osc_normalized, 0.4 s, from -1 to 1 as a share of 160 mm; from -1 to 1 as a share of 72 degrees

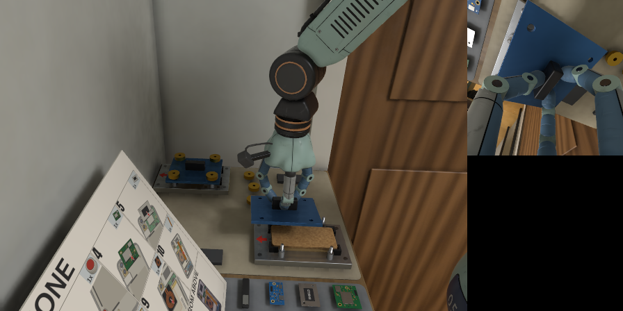R 374 -143 98, 0 0 -100, 1 -100 0, 24, tips 0 -8 144, 19 17 148, -19 17 148. Base. Camera 448 419 519, 4 -86 -50, -100 -5 2

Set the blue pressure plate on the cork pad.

[-0.227, 0.086, -0.120, 0.000, 0.000, 0.000, 0.88, 0.000, 0.000, 0.000, 0.000, 0.000, 0.000, 0.000, 0.000, 0.000, 0.000, 0.000, 0.000]
